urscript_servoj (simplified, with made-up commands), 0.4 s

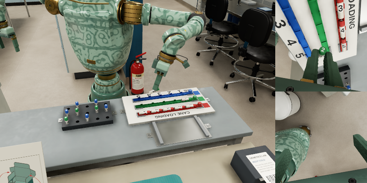R joints 14 124 -26 130 -91 64 -171, 319 -431 966, 0 0 -100, 0 -100 0, 110. L joints 114 109 -105 121 119 -87 -46, 351 466 952, 27 -21 -94, 96 14 24, 11. Torso joints 291. Base. Camera 1077 692 1457, -75 -32 -57, -39 92 0
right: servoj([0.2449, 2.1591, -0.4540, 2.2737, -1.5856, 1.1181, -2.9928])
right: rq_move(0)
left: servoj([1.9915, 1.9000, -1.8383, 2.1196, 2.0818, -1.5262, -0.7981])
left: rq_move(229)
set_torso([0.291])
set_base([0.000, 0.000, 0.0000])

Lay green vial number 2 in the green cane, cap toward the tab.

right: servoj([0.2404, 2.1574, -0.4520, 2.2729, -1.5885, 1.1175, -2.9901])
left: servoj([2.0170, 2.0057, -1.9109, 1.8340, 2.3417, -1.5387, -0.9933])
left: rq_move(255)
